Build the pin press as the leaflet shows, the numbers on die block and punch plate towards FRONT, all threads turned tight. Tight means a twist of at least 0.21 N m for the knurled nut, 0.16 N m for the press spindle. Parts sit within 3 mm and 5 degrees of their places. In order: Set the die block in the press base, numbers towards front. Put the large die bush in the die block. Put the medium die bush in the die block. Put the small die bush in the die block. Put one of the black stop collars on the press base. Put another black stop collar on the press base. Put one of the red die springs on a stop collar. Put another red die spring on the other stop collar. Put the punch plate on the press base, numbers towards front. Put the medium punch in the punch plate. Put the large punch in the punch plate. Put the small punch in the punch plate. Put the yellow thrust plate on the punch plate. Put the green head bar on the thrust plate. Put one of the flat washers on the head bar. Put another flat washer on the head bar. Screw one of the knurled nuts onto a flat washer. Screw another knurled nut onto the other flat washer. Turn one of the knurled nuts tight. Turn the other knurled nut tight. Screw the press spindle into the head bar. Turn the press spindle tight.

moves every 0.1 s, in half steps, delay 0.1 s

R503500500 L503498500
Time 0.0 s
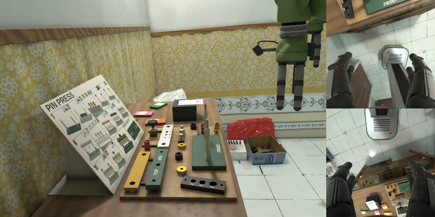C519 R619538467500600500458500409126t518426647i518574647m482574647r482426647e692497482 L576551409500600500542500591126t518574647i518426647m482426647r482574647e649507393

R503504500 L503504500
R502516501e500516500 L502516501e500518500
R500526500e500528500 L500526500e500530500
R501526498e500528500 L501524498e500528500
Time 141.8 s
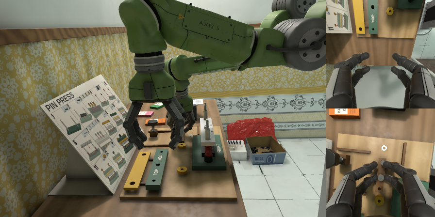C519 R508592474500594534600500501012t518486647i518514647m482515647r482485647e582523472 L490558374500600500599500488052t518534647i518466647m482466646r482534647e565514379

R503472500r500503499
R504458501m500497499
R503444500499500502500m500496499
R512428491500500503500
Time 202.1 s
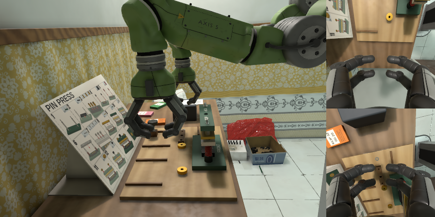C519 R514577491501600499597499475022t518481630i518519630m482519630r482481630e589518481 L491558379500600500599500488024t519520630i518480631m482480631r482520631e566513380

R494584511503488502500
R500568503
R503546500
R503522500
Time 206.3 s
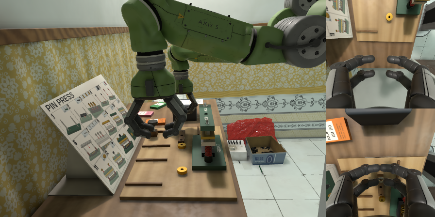C519 R512584494499600500599501488000t518493630i518506630m482513631r482488631e589521482 L491557379500600500599500488024t519520630i518480631m482480631r482520631e566513380

R513432427498488499500e505486486 Le497498500
R515456408498484499500
R518472398500484497500
R519480393500484497500
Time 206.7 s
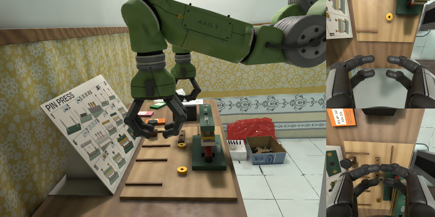C519 R514569480499600500600501496000t518493630i518506630m482513631r482488631e591517479 L491558379500600500599500488024t519520630i518480631m482480631r482520631e566513380

R519482393498482499500
R519484393498482499500
R519484393498484499500
R519482393498484499500
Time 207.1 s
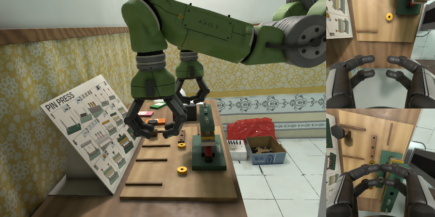C519 R518565457499600501600501509000t518493630i518506630m482513631r482488631e592515475 L491558379500600500599500488024t519520630i518480631m482480631r482520631e566513380

R519484393498484499500
R518488395497484500500
R517494402497484500500
R513508427498488499500
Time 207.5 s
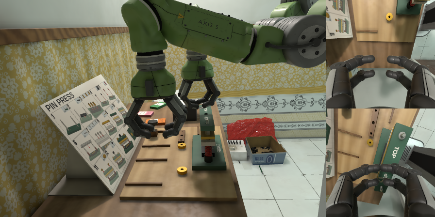C519 R521562434499600501598501520000t518493630i518506630m482513631r482488631e589513470 L491558379500600500599500488024t519520630i518480631m482480631r482520631e566513380

R509520456498492499500
R506518482
R504510495497500500500
hold
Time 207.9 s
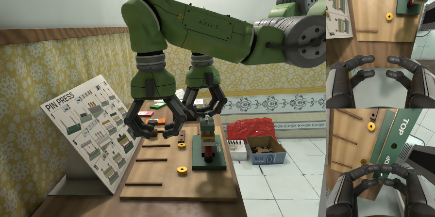C519 R523565423500600501596500527000t518493630i518506630m482513631r482488631e586513466 L491558379500600500599500488024t519520630i518480631m482480631r482520631e566513380

hold
hold
hold
hold
hold
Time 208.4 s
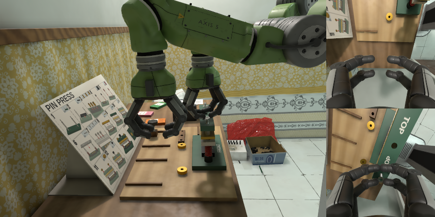C519 R523566423500600500596500526000t518493630i518506630m482513631r482488631e586513466 L491558379500600500599500488024t519520630i518480631m482480631r482520631e566513380

R502498504
hold
hold
hold
R503506500
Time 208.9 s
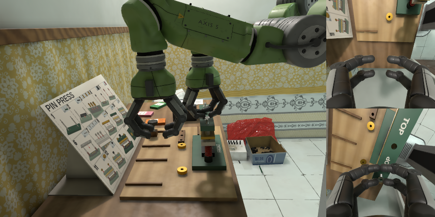C519 R523565423500600500596500526000t518493630i518506630m482513631r482488631e587513466 L491558379500600500599500488024t519520630i518480631m482480631r482520631e566513380

R503510500
R503512500
R502510501
R502506501
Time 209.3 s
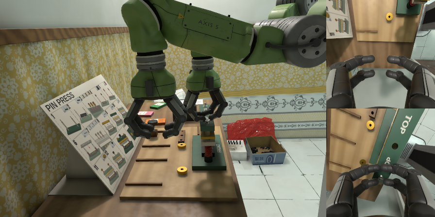C519 R523568423500600500596500526000t518493630i518506630m482513631r482488631e587514466 L491558379500600500599500488024t519520630i518480631m482480631r482520631e566513380

hold
hold
R502504501
R502510501t500500499
Rt500498500i500501500m500498499r500502499
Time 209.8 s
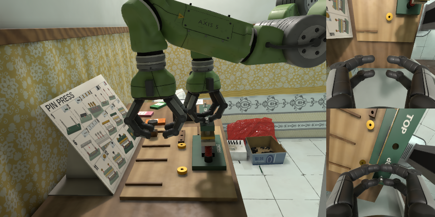C519 R523569423500600500596500526000t518493630i518506630m482513631r482488631e587514466 L491558379500600500599500488024t519520630i518480631m482480631r482520631e566513380

Rt500493501i500507501m500502500r500497500
Rt500490501i500512501m500505500r500494500
hold
hold
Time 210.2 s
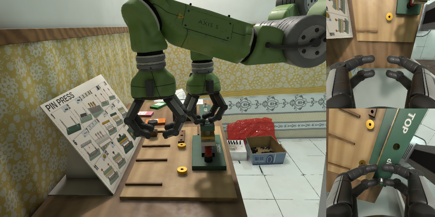C519 R523570423500600500596500526009t518486631i518511630m482514631r482486631e587515466 L491558379500600500599500488024t519520630i518480631m482480631r482520631e566513380

hold
hold
hold
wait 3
R502480501500502500500
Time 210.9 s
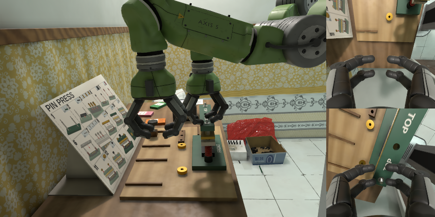C519 R523570423500600500596500526020t518482631i518518631m482518631r482482631e587515466 L491558379500600500599500488024t519520630i518480631m482480631r482520631e566513380

R496464505502508501500
R481464511504526501500
R464478520508546499500t500498500i500502500m500502500r500498500
R445500526513566500500t500492501i500508500m500508500r500492500
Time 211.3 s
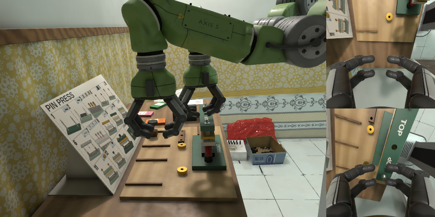C519 R520564425500600502599500513020t518482631i518518631m482518631r482482631e585512465 L491557379500600500599500488024t519520630i518480631m482480631r482520631e566513380

R433520531516580499500t500491501i500509500m500509500r500491500
R432532533515586497500
R437536532514586495500t500497500
R449536534513584493500t500499499
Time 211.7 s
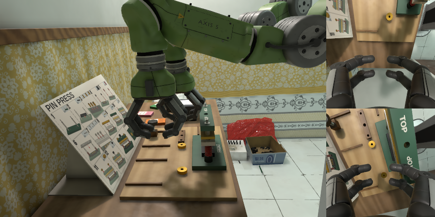C519 R506569431507599512589499455037t518473632i518526631m482526631r482474631e572507460 L491558379500600500599500488024t519520630i518480631m482480631r482520631e566513380

R460536532512586491500
R474536530510586490500
R487536530507586488500
R501536528505586486500
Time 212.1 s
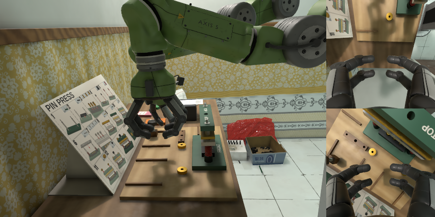C519 R498577438524596511543500410039t518472631i518527631m482527631r482473631e555500458 L491558379500600500599500488024t519520630i518480631m482480631r482520631e566513380

R514536528503584487500
R526536528500584487500
R538536527497584485500
R543538526494584485500
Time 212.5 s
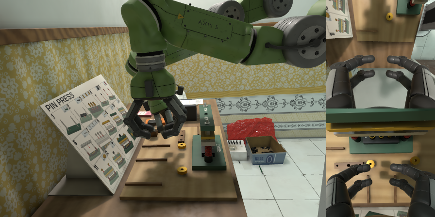C519 R502585443536593493480500402039t518472631i518527631m482527631r482473631e549497464 L491558379500600500599500488024t519520630i518480631m482480631r482520631e566513380

R542538525493580487500
R534534518495562491500
R523528513495540494500
R511516506497520498500
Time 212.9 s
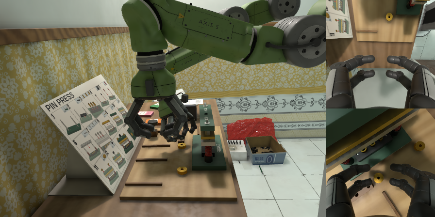C519 R509593447534589470434500425039t518472631i518527631m482527631r482473631e556501473 L491557379500600500599500488024t519520630i518480631m482480631r482520631e566513380

hold
hold
R503498500
hold
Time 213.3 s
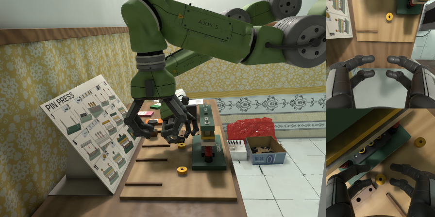C519 R510594447533588467429500429039t518472631i518527631m482527631r482473631e557503474 L491558379500600500599500488024t519520630i518480631m482480631r482520631e566513380

R504502501
R504514501e497514500 Le497498500
R504526501
R502530501
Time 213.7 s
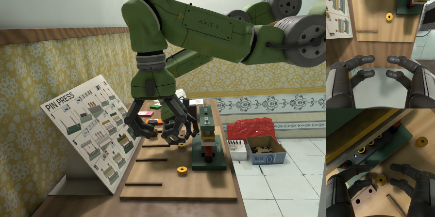C519 R510597447534588467430500429039t518472631i518527631m482527631r482473631e557504474 L491558379500600500599500488024t519520630i518480631m482480631r482520631e566513380

R502524501
R503514500
hold
hold
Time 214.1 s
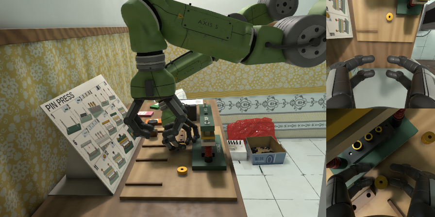C519 R510601447534588467430500429039t518472631i518527631m482527631r482473631e556506474 L491558379500600500599500488024t519520630i518480631m482480631r482520631e566513380

Rt500504500i500497500m500497500r500503500
Rt500506500i500495500m500495500r500505500
Ri500495500m500495500r500505500
Rt500503500i500495500m500495500r500505500
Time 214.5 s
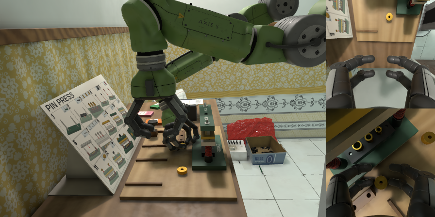C519 R510601447533588467430500429031t518477631i518524631m482524631r482476631e556506474 L491558379500600500599500488024t519520630i518480631m482480631r482520631e566513380

Rt500502500
Rm500499500
Rt500498500i500498499m500497499r500503499
Rt500501498i500494497m500493497r500507497
Rt500504497i500490495m500488494r500512494
hold
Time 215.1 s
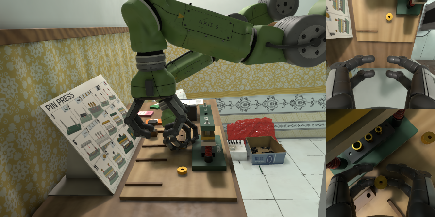C519 R510601447533588467430500429025t518478630i518519630m482521631r482479631e556506474 L491558379500600500599500488024t519520630i518480631m482480631r482520631e566513380

R502498501t500502499i500496498m500490496r500509496
Rt500498503i500508504m500499501r500500501
Rt500498503
hold
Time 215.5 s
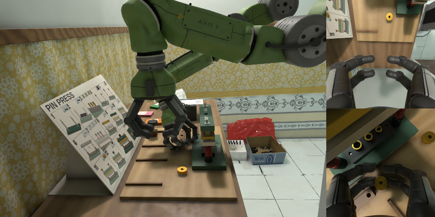C519 R510601447533588467430500429015t518482629i518513627m482521631r482480630e556506474 L491558379500600500599500488024t519520630i518480631m482480631r482520631e566513380

Ri500503501
Rr500502499
Rm500497499r500503499
R503496500
R503478500
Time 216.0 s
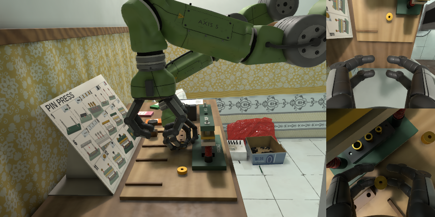C519 R510601447533588467430500429023t518480631i518520630m482521631r482479631e556506474 L491558379500600500599500488024t519520630i518480631m482480631r482520631e566513380

R503454500r500504499
R502426501m500496498
R504404501
R504394501
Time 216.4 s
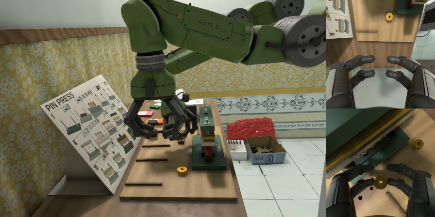C519 R510589447533589467429500429023t518480631i518520630m482521631r482479631e559503474 L491558379500600500599500488024t519520630i518480631m482480631r482520631e566513380

R510392503498504499500m500496498r500504498
R527400508498522499500m500495498
R546412515500540497500r500505498
R564442522498554496500r500505498
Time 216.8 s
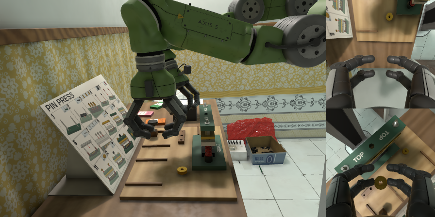C519 R514567448528589464422499438023t518480631i518520630m482521631r482479631e569493476 L491558379500600500599500488024t519520630i518480631m482480631r482520631e566513380

R573470523497562498500
R574488522497560498500
R559498515498548496500
R537508508500532497500m500494498r500506498
